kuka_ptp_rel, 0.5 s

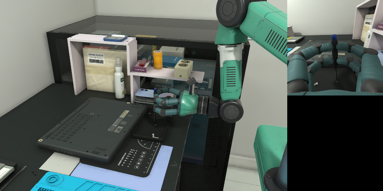R joints -44 62 130 -46 -98 82, 300 488 894, 0 100 0, 100 0 0, 5, tips 18 -11 129, 18 10 130, -18 11 130, -18 -11 129. Torso joints 758. Camera -444 314 1280, 87 24 -44, 27 -96 0

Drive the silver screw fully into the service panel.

PTP_REL {A1 0.64, A2 -0.05, A3 -0.20, A4 -0.61, A5 0.27, A6 0.10}
GRIP(0.0)
